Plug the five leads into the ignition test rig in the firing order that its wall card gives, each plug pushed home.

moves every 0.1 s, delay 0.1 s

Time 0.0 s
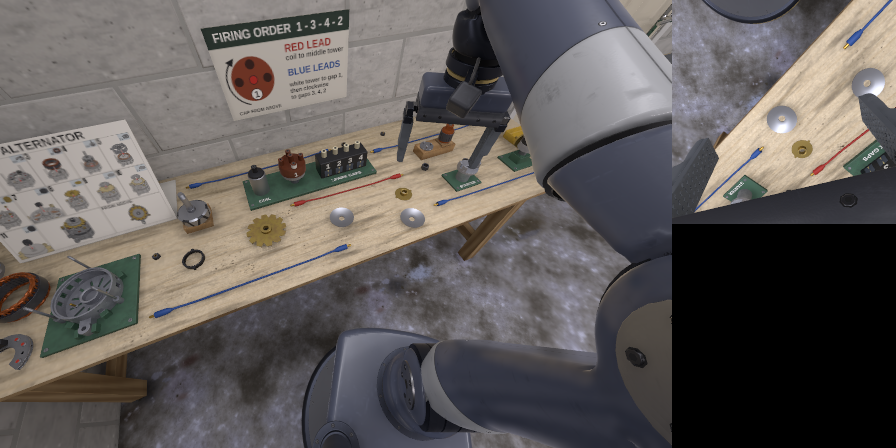C554 R547573333500600500401500515110e546525251 E508554

hold
E492493
E474479
E458466
E457466
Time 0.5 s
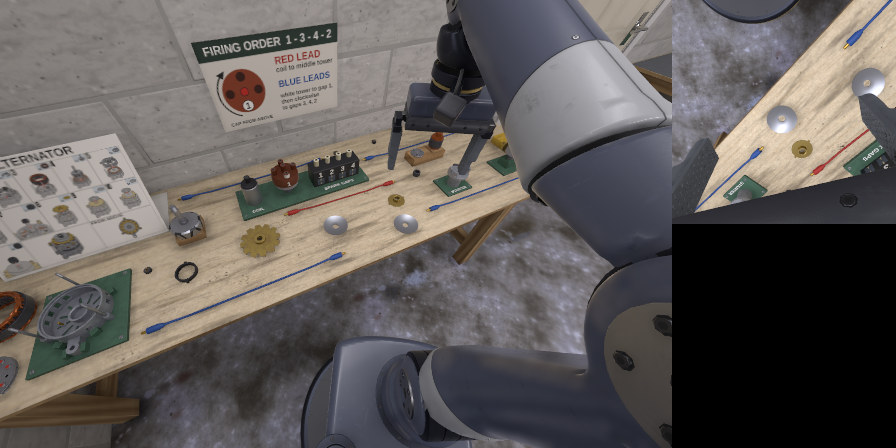C550 R538575336500600500400500506110e544526253 E503550

hold
hold
hold
hold
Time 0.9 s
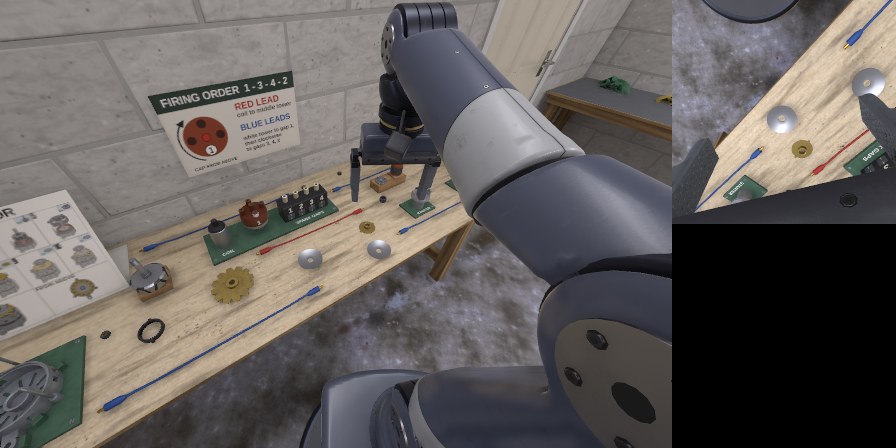C546 R527576338500600500400500496110e542528256 E498546

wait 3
B501501503
B504504512
R500500500 B508508525
B513512539
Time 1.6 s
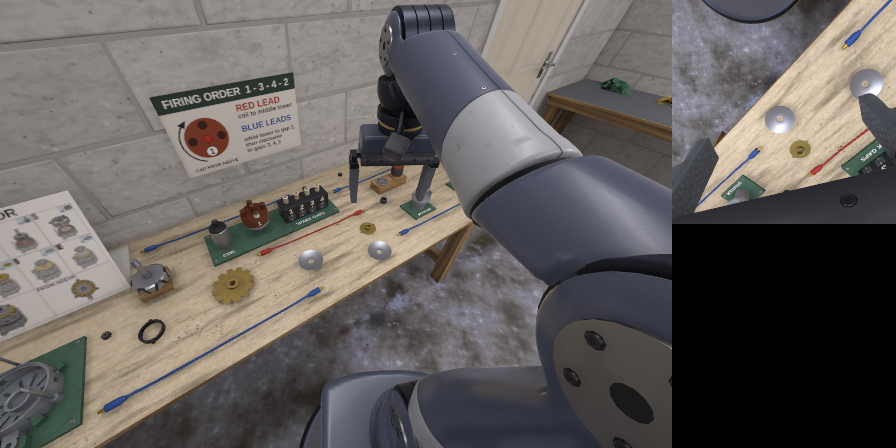C546 R527576338500600500400500496110e541528257 E498546

B517516551
B519519560
B521521567
B522523572
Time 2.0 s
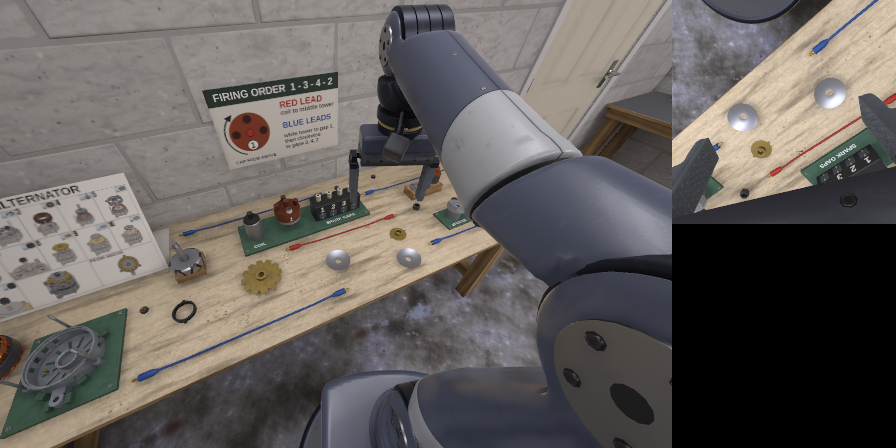C546 R527576338500600500400500496110e540528258 E498546

B522523572
B522523571
B521521566
B519518559
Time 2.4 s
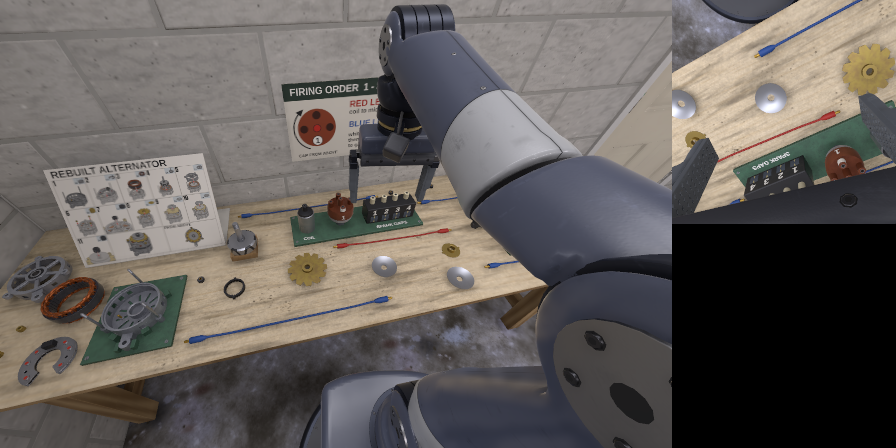C546 R527576338501600499400501496110e541528257 E498546

B515515548
B511511535
B507506522
hold
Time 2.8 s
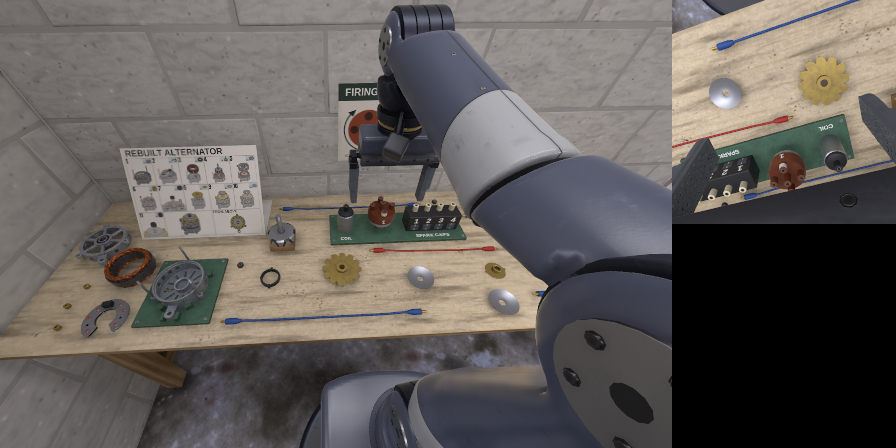C546 R527576338501600499400501496110e542528257 E498546

hold
hold
hold
R501500501
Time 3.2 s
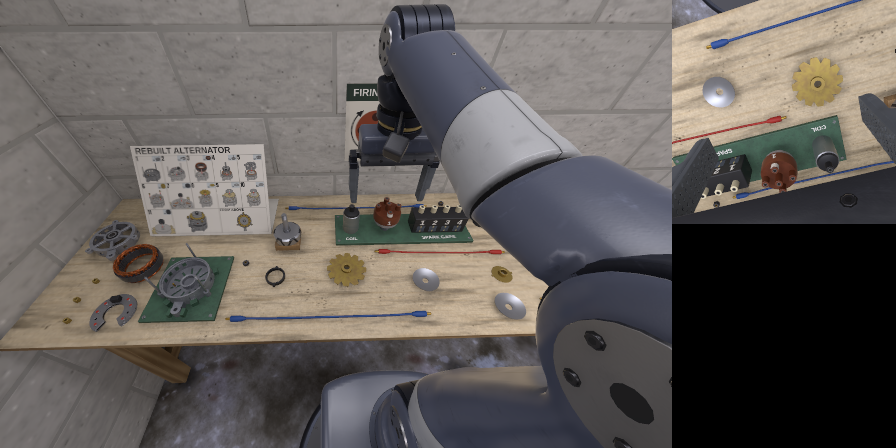C546 R527576338501600500400501496110e542528256 E498546

R506502503500499499500
R511505507500498498493
R520508513499497496500
R528511519498495494490
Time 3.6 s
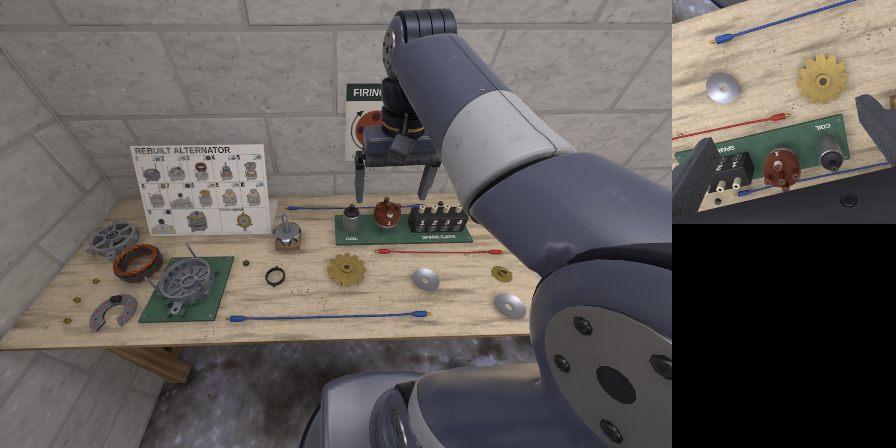C546 R532578341504600499400504493103e541528259 E498546

R536516525497493492500
R543519530496490491492
R547520533495488491500
R548522535494486490493
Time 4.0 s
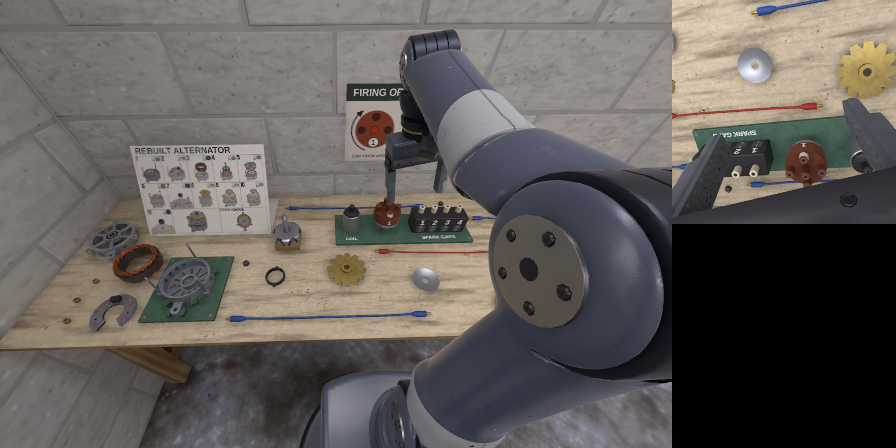C546 R550586353516599494403515479088e541528273 E498546

R544525537493484490500
R538527538492482491495
R532530540491480491500
R527532543491478491495
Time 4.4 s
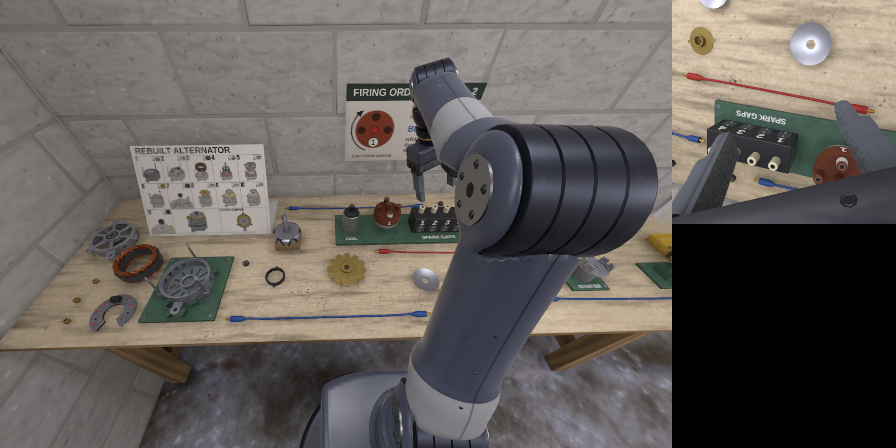C546 R567598370532594488416522451076e543534294 E498546

R521534545490476492500
R518536547489475492495
R515537548489475492500
R515538548489475492496
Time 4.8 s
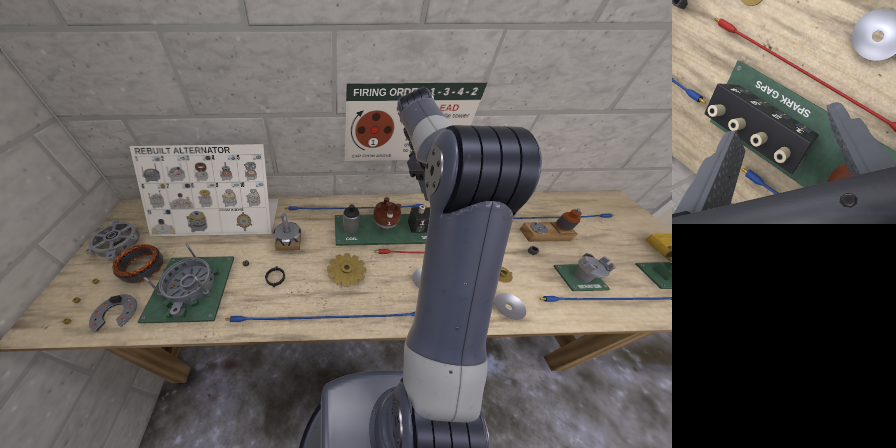C546 R575613390547587487441519421066e543546316 E498546

R515537549490475492500
R515536549490475492495
R515537548491476491500
R514537546491478491497
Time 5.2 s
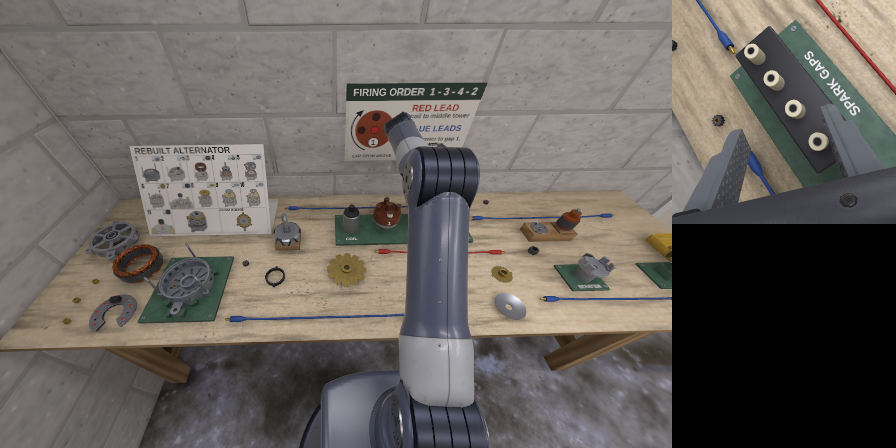C546 R582630412560579492475510404057e543564334 E498546

R512535541493481492500
R510534535494484493500
R507529526496488494500
R504524518498491496500
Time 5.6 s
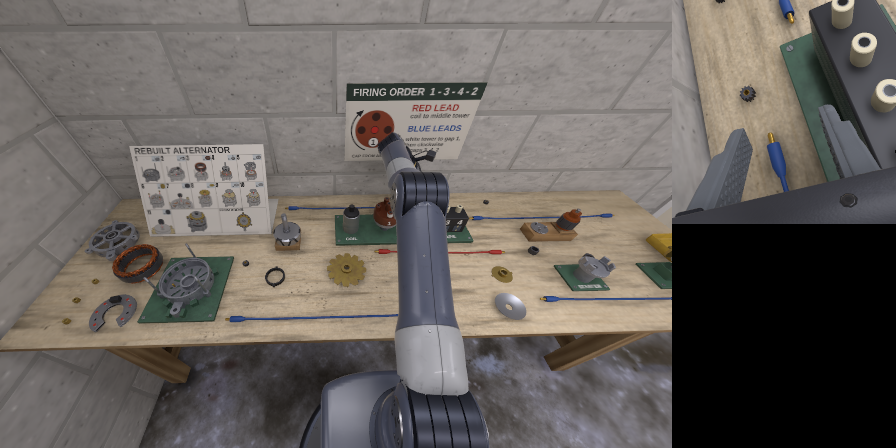C546 R587644427569572499499500400054e543583345 E498546

R502517510500495498500
R501511503
R500505500
hold
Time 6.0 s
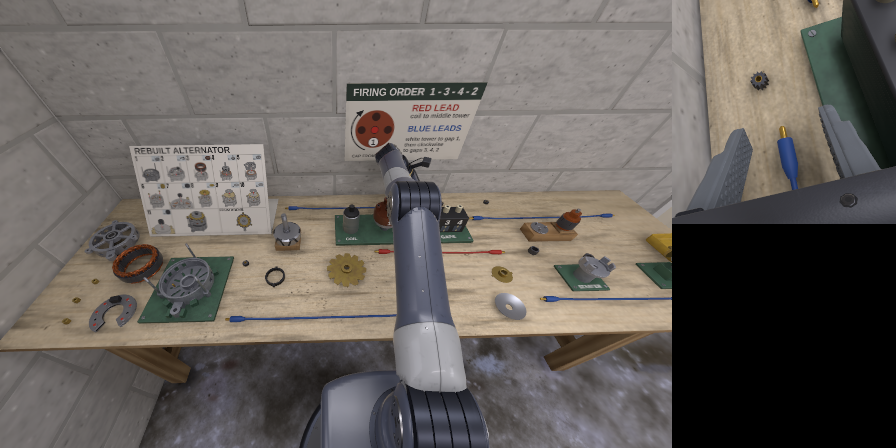C546 R588650430570571502503500400054e543587347 E498546

hold
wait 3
R500498499
hold
hold
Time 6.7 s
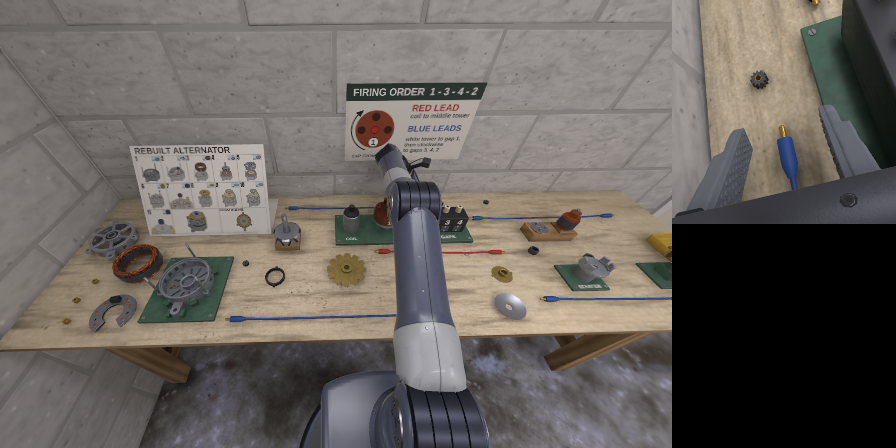C546 R587650430570571502503500400054e543587347 E498546

hold
R500504500500500500493
R499511501500500499482
R498518504
R498522505500500500487
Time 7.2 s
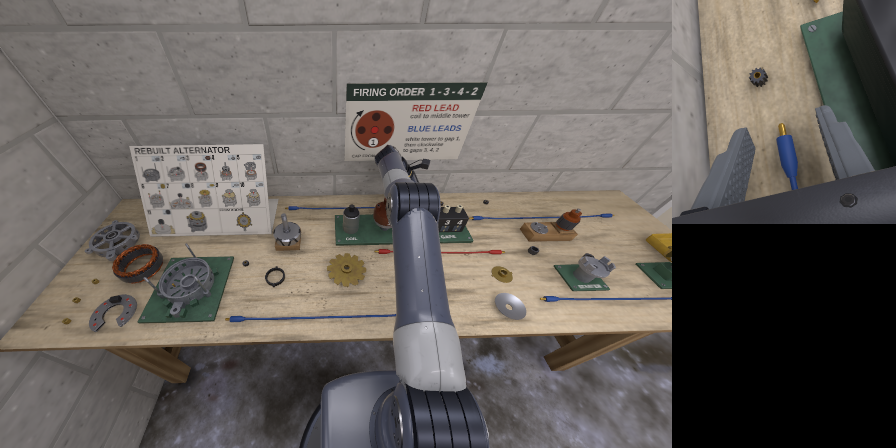C546 R587653430571570502503500400040e543591348 E498546

R499523503
R499519501
R499513501
R500508500
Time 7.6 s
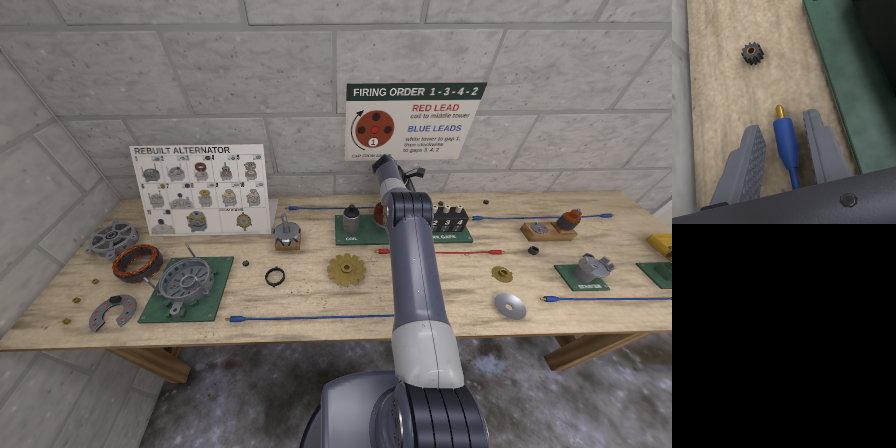C546 R586663432571571502503500400032e543598350 E498546

hold
hold
R500500499500500500468
R500500499
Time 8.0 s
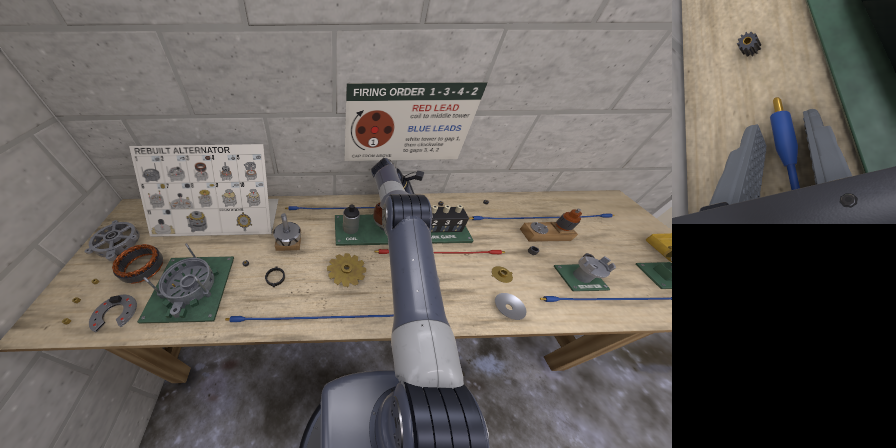C546 R586664432571571502503500400031e543599350 E498546

hold
hold
hold
hold
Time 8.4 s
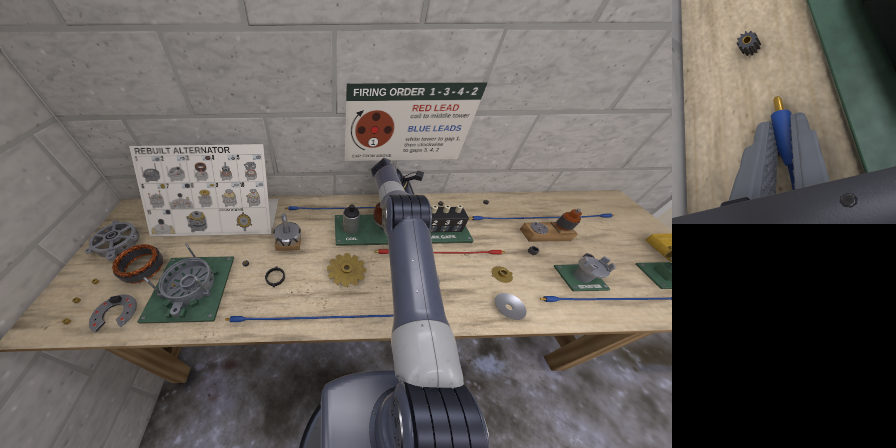C546 R586664432571571502503500400014e543599350 E498546

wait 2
R501494499
R501488499
R503481497502502503500
R505473495504503506500
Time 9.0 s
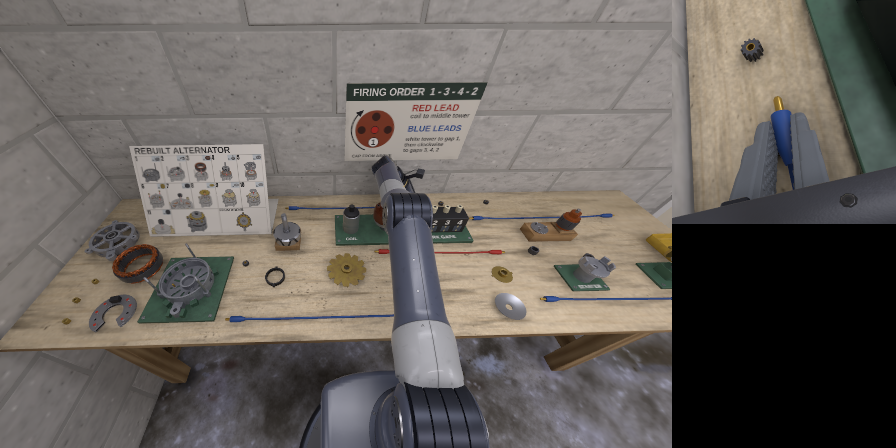C546 R587660432570572502502501400014e543595349 E498546

R510465492508504510500
R515460490511506513500
R523460492516510517500
R530464497521513520500
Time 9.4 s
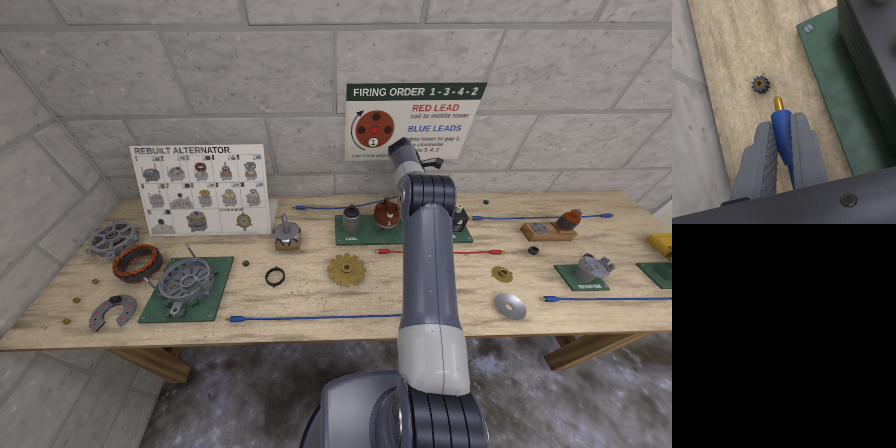C546 R593644428556583509491517402014e551577342 E498546

R537470503524514519500
R543474509526515518500
R549480517527516517500
R553484521527516516500
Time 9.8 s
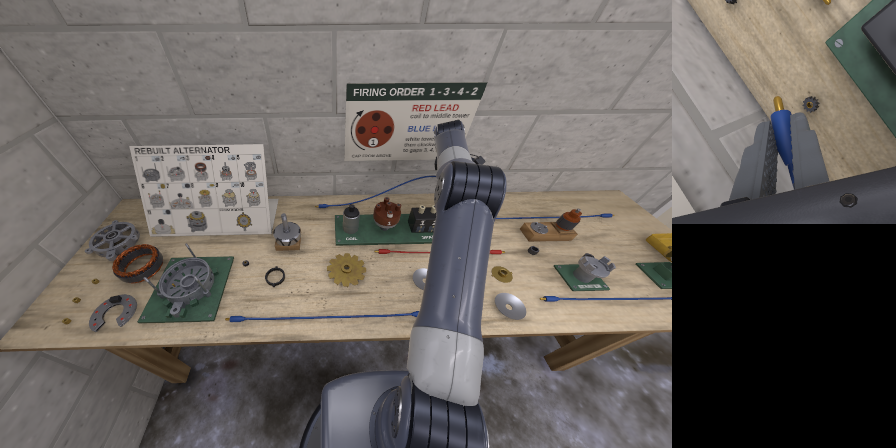C546 R611633433536588532461545420014e564570335 E498546

R553487521526516514500
R549486518526515513500
R538487510523514514500
R524489500518512515500
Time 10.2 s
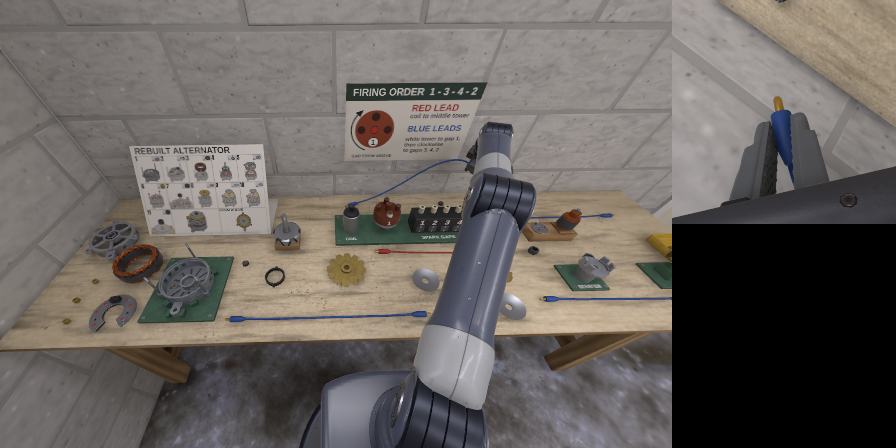C546 R632628440528578556434558452014e577575333 E498546

R508490488513511515500
R495493477509510516500
R484494468506510516500
R477495462504510517500
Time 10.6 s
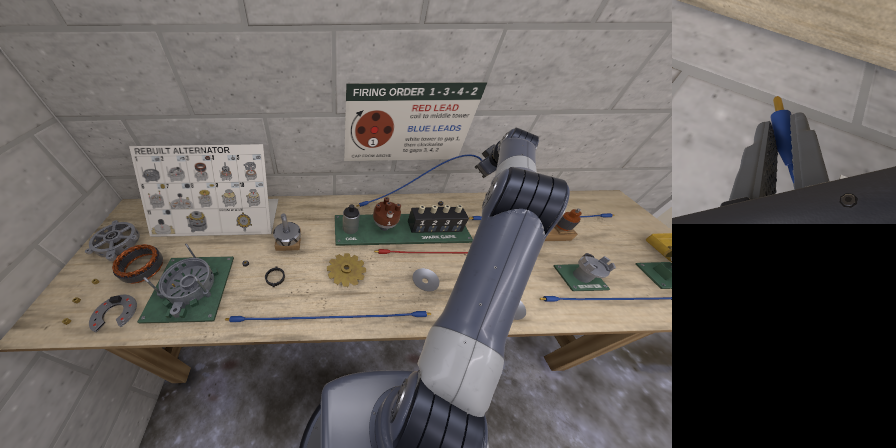C546 R631625432520574564415546473014e577563323 E498546

R473495461504510516500
R473496460504510515500
R474496460504511515500
R474495460504512515500
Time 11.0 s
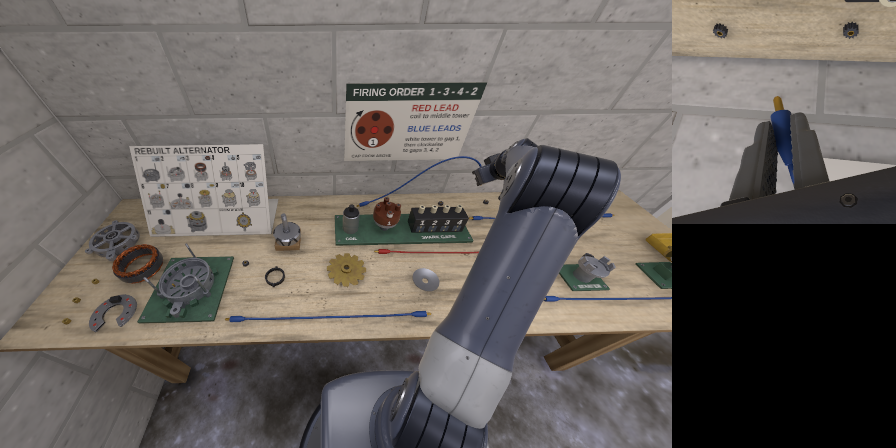C546 R620623414513573567404526491014e571548310 E498546

R475496462504512514500
R477497464505512513500
R481500472504511511500
R485503482503509508500
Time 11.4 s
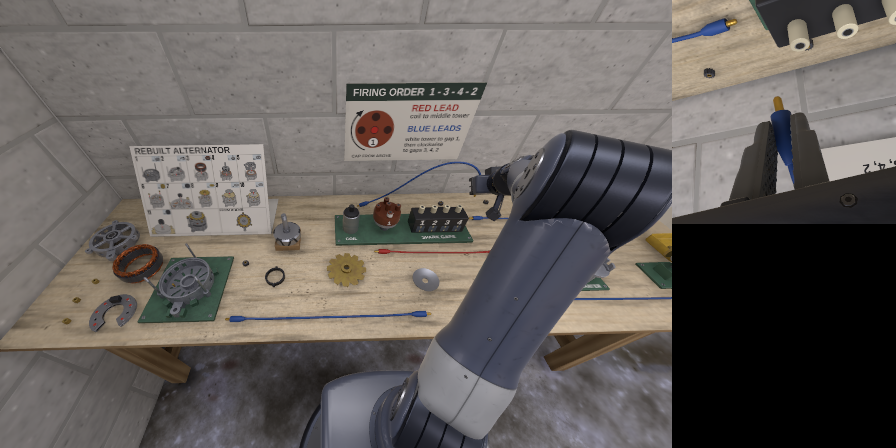C546 R610622400512571569401507510014e564538298 E498546

R490507495502506506500
R495509503501504504500
R499511510501502502500
R501509513
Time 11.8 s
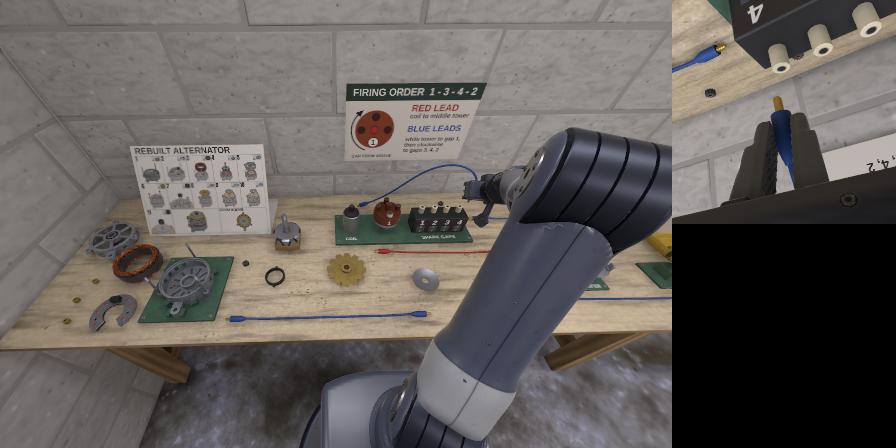C546 R607626400512570570402500517014e563539299 E498546

R502507511
R501504507
R500502503
hold
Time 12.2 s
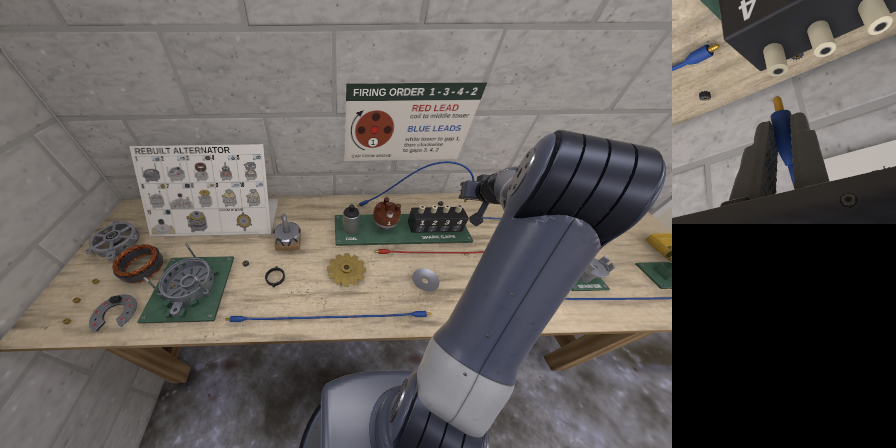C546 R608628404512570570402500517014e565541302 E498546

hold
hold
hold
hold
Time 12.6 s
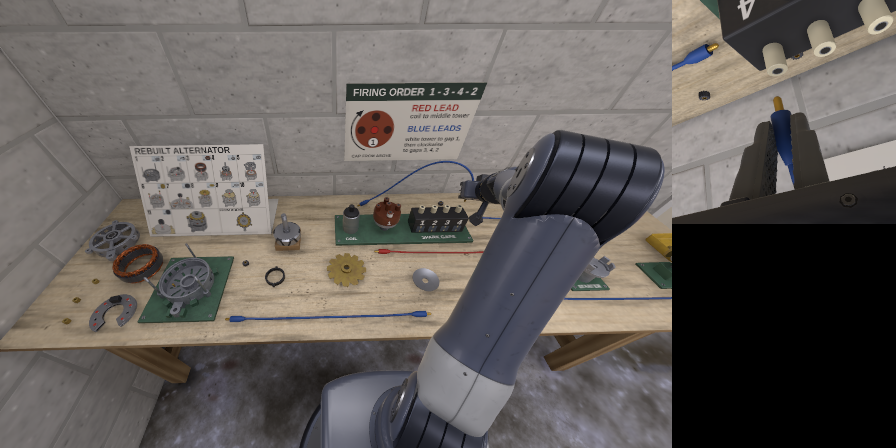C546 R608628404513570570402500517014e565541302 E498546

hold
hold
hold
hold
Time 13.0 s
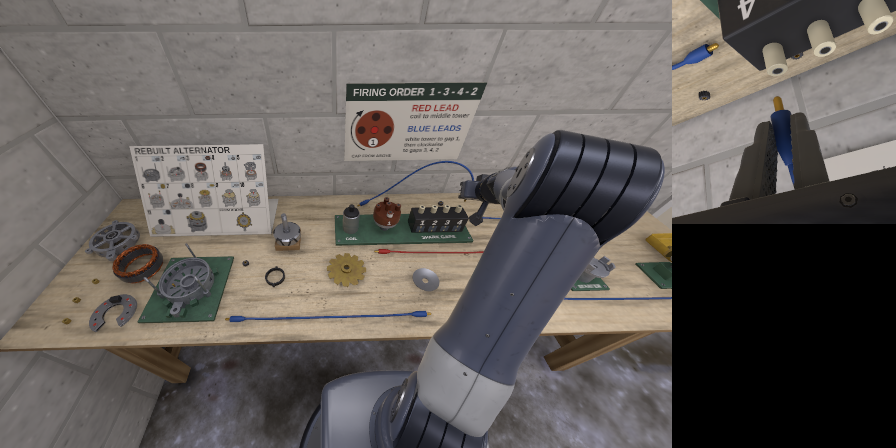C546 R608628404513570570402500517014e565541302 E498546

R500502501
R499506502
R498510503
R497513502
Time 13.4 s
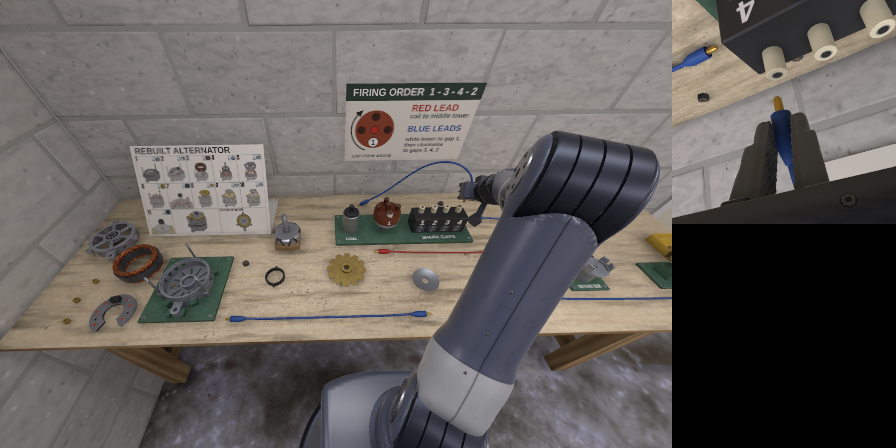C546 R607631405513570570402500517014e565542304 E498546

R498514501
R499512501
R500512500
R500512499
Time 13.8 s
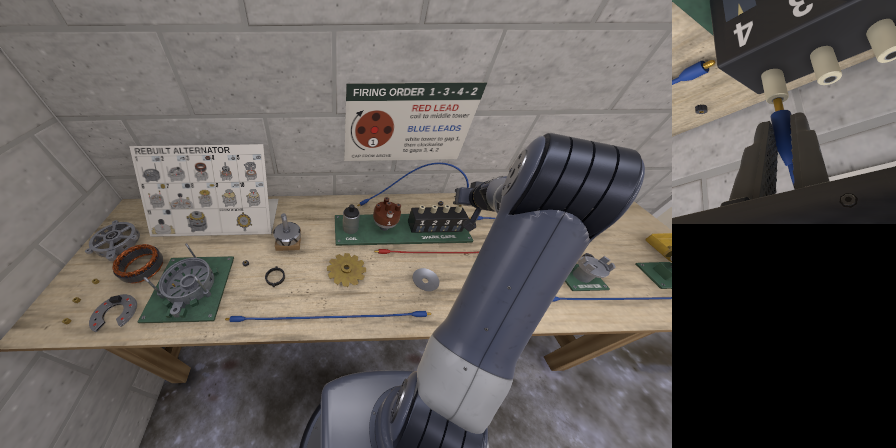C546 R607636405513570571402500517014e567544307 E498546

R500514499
R500514499
R500516500
R500517500
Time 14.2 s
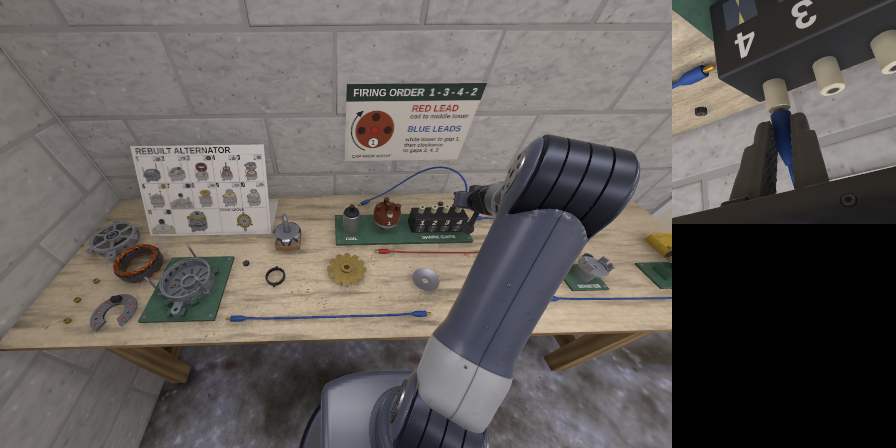C546 R607638406513568572402500517014e567545308 E498546

hold
hold
R500508499
R500504499
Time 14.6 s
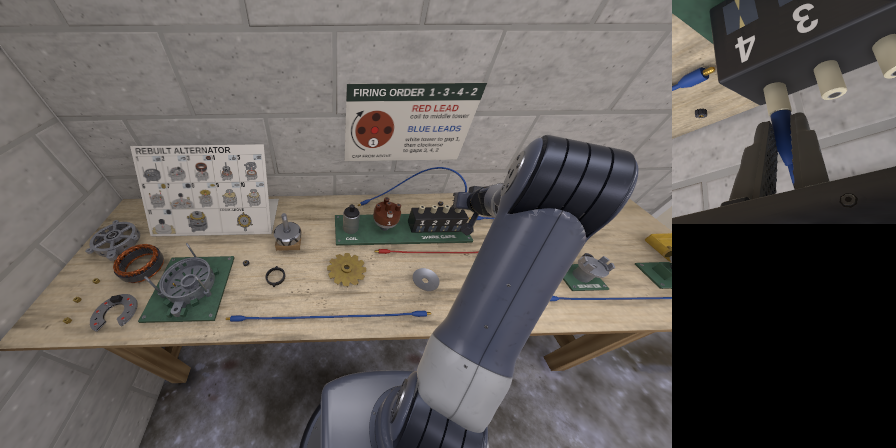C546 R607638406513568572402500517014e567545308 E498546

R500501499
R500498499
hold
hold
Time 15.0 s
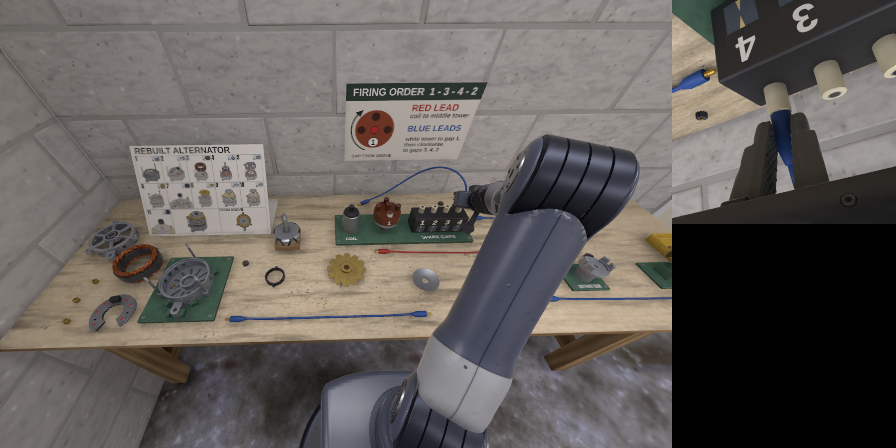C546 R607638405512570570402500517014e567545307 E498546

hold
R500498499500501500510
hold
hold
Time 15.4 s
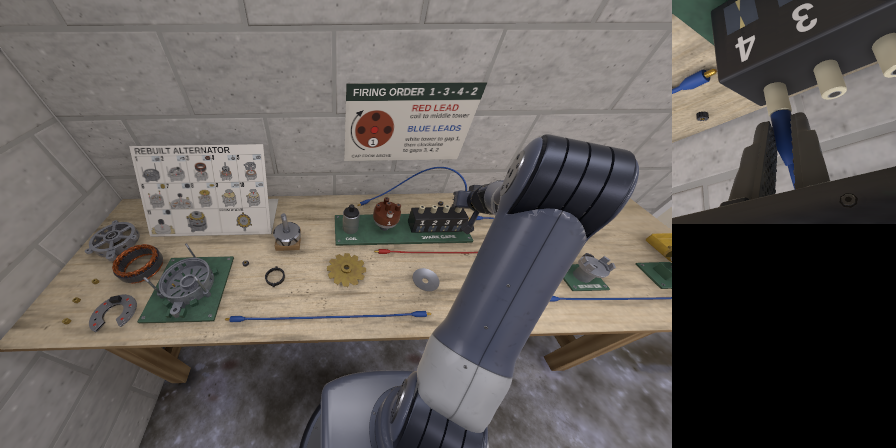C546 R607638405513570570402500518023e567544307 E498546

hold
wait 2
R500496496
R499493493
R495488490500500501500
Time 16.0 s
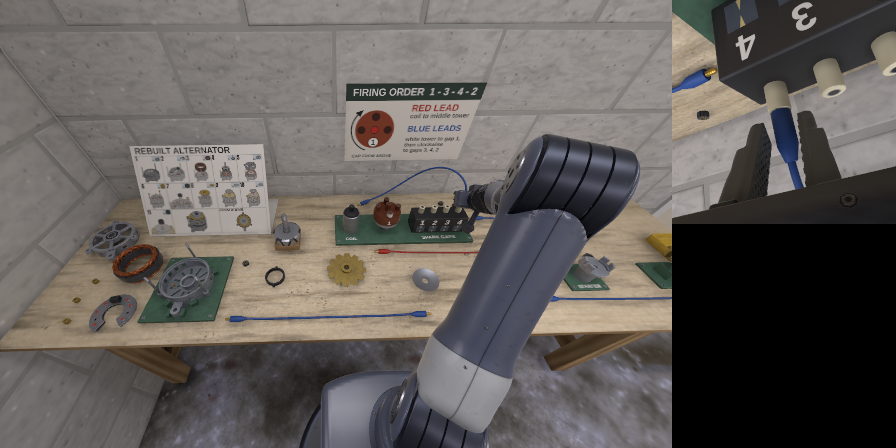C546 R607637404513570570402500518024e566543306 E498546

R491484487500500504505
R483480487500502508500
R474478489499504513509
R462478493497506519500
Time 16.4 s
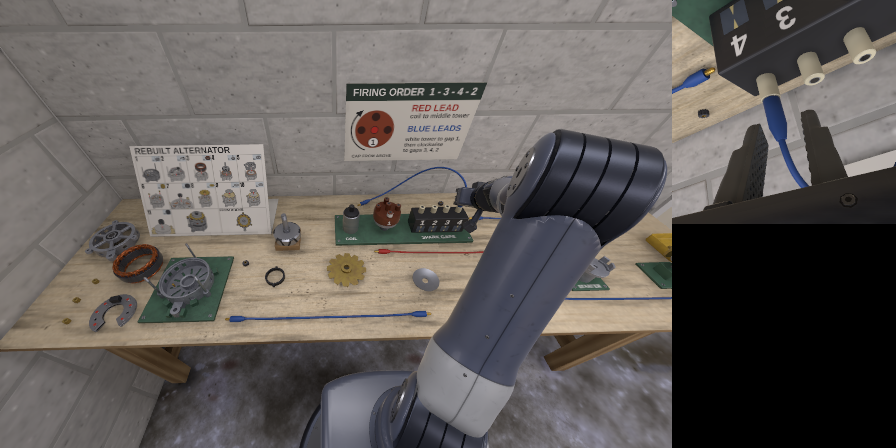C546 R601630399508571570403491520033e561538299 E498546

R454480498496507524511
R446481503493509527500
R441482507489511528513
R442485510486513526500
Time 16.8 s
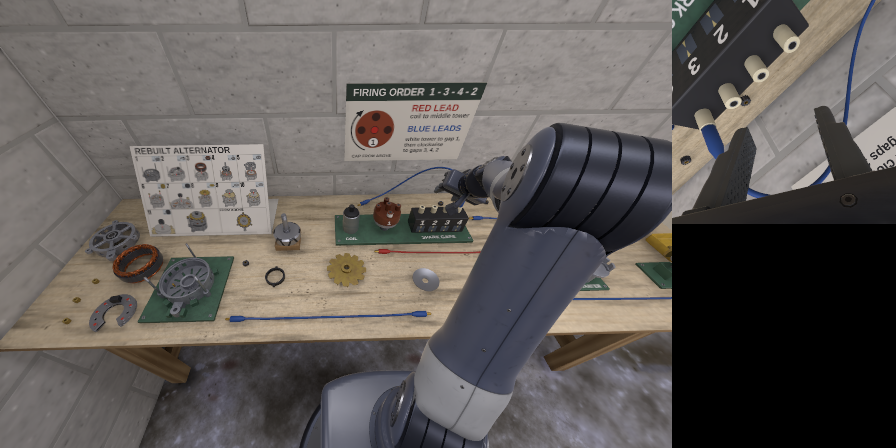C546 R580621399490577563415460535052e555535295 E498546

R444489512484514524513
R449495516483514521500
R452501521481516519513
R458507526481517515500
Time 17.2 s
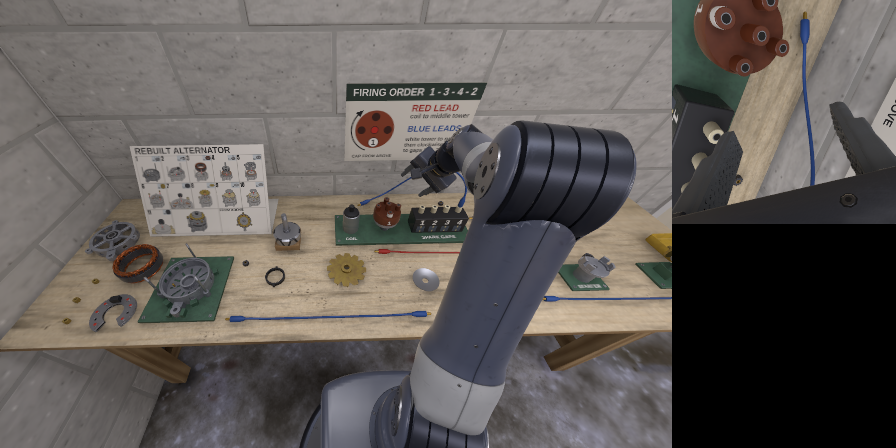C546 R556617406475585547442448563074e551539304 E498546

R462511529481518512512
R465514530482519509500
R469514529484519506508
R475512524487517504500
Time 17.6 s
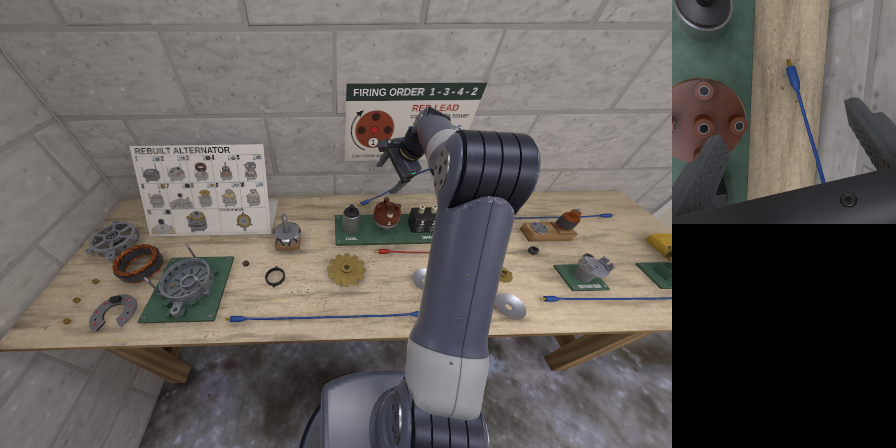C546 R540622418472591529471463588095e547551322 E498546

R480509519490515503500
R486505514494511501500
R492503509497507500500
R497501503
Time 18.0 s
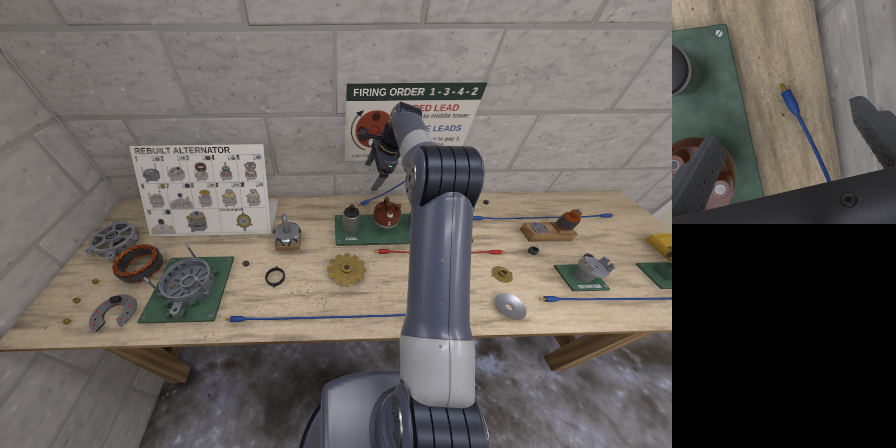C546 R532626427475594522490475596098e543560331 E498546

R499500500500501501503
hold
hold
R501499499
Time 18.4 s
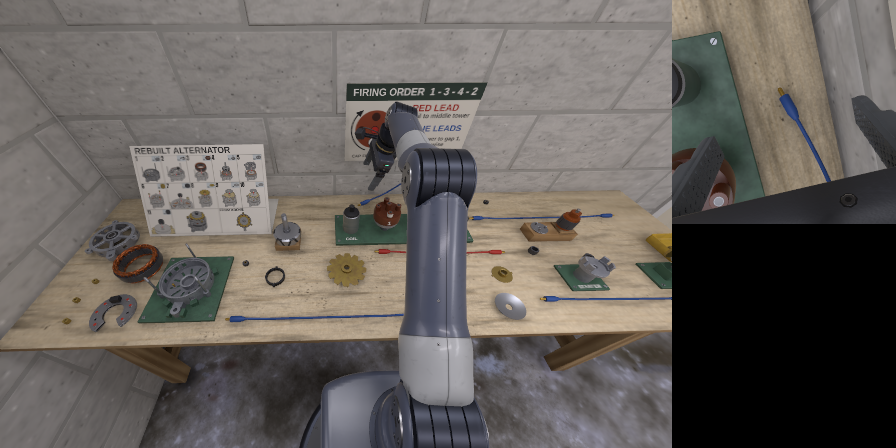C546 R532627427474594522492475597101e543560331 E498546

hold
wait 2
R500505501499500500494
R499512502498501501480
R499522505497503501500
